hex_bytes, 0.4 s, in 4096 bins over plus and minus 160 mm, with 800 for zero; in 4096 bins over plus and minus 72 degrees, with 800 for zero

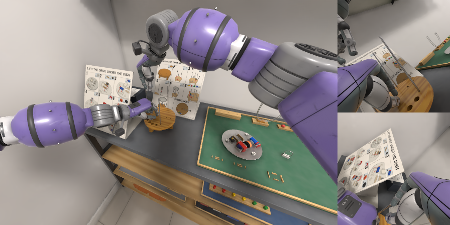R -88 213 429, 2 100 -2, -63 2 78, 7, tips 15 31 124, 15 62 125, 7 44 74, -10 40 66. L -64 345 403, 45 81 38, -63 58 -52, 0, tips 15 -39 124, 16 -56 125, 6 -43 74, -10 -40 66. Base. Head 0 39. Camera 426, 0 63 78, 100 0 0

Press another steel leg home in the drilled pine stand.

7597AB6EA800800800EA6800800800800800800800800800800800800800800800800800800D2E800800800800800800800800800800800800800800800800800
